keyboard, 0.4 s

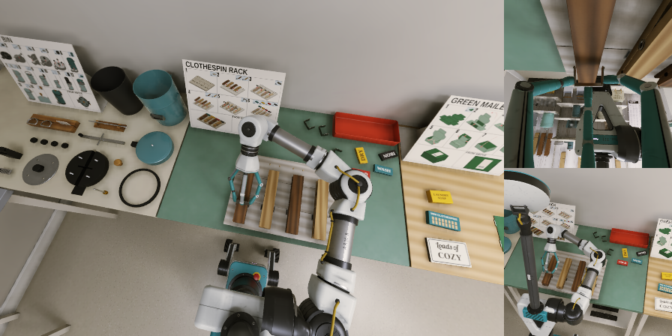R -41 719 132, -14 70 -70, 81 -32 -49, 34, tips 0 -32 199, 30 18 199, 3 -1 197. Base. Camera 1635, 0 93 36, 100 0 0

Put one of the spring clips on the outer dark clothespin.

> a4 f8 w1 e1 l1 x16 thumb 0 -6 1 index 6 7 2 middle -4 3 2
